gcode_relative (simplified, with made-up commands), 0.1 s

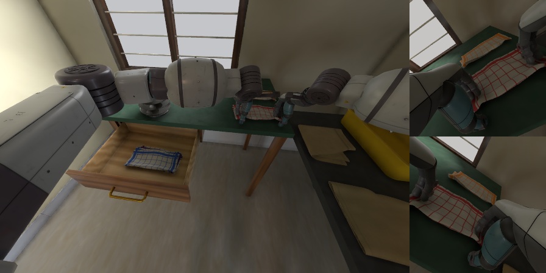R 821 -289 821, 2 3 -100, 100 2 2, 49, tips 21 23 153, 30 93 155, 6 93 154. L 819 -105 821, 2 -3 -100, -100 -1 -2, 49, tips 21 -23 153, 30 -93 155, 6 -93 154. Base. Head 7 46. Camera 255 10 1236, 69 8 -72, 12 -99 0

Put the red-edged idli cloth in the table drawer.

T1 G91 G1 X0.0 Y0.0 Z0.0 A0.0 B0.0 C0.0 S48.0
T1 M100 (thumb) -0.2 2.4 -0.1
T1 M100 (index) 0.1 -1.1 0.0
T2 G91 G1 X0.0 Y0.0 Z0.0 A0.0 B0.0 C0.0 S47.4
T2 M100 (thumb) 0.0 -2.7 0.0
T2 M100 (index) 0.0 1.2 0.0
T2 M100 (middle) 0.0 1.4 -0.1
